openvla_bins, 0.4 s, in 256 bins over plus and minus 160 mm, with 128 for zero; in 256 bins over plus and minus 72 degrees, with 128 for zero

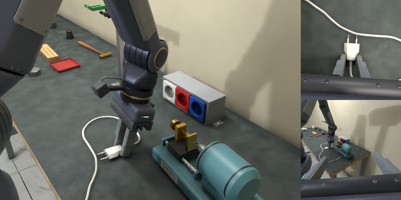R 100 178 49, 13 -39 91, 98 -8 -18, 110. L -63 105 693, -24 90 36, -48 -44 76, 24. Camera 453, -1 -86 -50

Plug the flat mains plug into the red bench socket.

128 128 128 128 128 128 255 128 113 121 132 121 122 0
